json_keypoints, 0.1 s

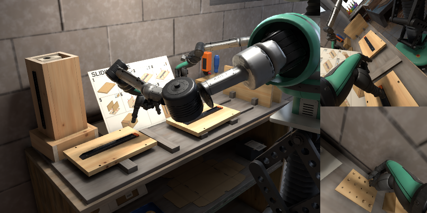R 707 -192 927, 0 -1 -100, 100 -2 0, 0, tips 15 40 125, 24 54 126, 6 51 125, -10 41 61, -21 40 56. L 472 300 971, 0 0 -100, 16 99 0, 72, tips 15 13 123, 15 -106 124, 6 -44 74, -10 -40 66, -21 -39 59. Base. Camera -309 1041 1454, 64 -67 -38, -73 -68 -3
{"right": {"points": [706.2, -191.5, 1046.7, 696.8, -192.0, 926.7, 716.8, -192.4, 926.8], "thumb": [15.1, 39.7, 124.7], "index": [23.8, 54.0, 125.7], "middle": [6.3, 51.1, 125.3], "ring": [-10.0, 40.9, 61.4], "little": [-21.5, 40.3, 55.6]}, "left": {"points": [471.9, 300.1, 1091.2, 479.6, 345.2, 971.1, 464.7, 254.2, 971.3], "thumb": [14.7, 12.5, 122.7], "index": [15.1, -105.7, 123.7], "middle": [6.3, -43.5, 74.4], "ring": [-9.9, -40.0, 66.0], "little": [-21.5, -38.7, 59.5]}, "base": [0.0, 0.0, 0.000]}

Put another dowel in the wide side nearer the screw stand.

{"right": {"points": [669.6, -178.1, 1068.3, 658.7, -180.0, 948.4, 679.1, -179.0, 948.2], "thumb": [15.9, 44.3, 123.5], "index": [22.8, 50.7, 125.2], "middle": [6.1, 49.8, 124.8], "ring": [-10.1, 41.2, 62.0], "little": [-21.1, 40.3, 55.5]}, "left": {"points": [471.6, 299.8, 1091.3, 479.4, 345.0, 971.2, 464.4, 254.0, 971.4], "thumb": [14.8, 12.7, 122.7], "index": [15.1, -105.9, 123.7], "middle": [6.3, -43.4, 73.6], "little": [-21.2, -38.6, 59.4]}, "base": [0.1, -0.1, 0.000]}
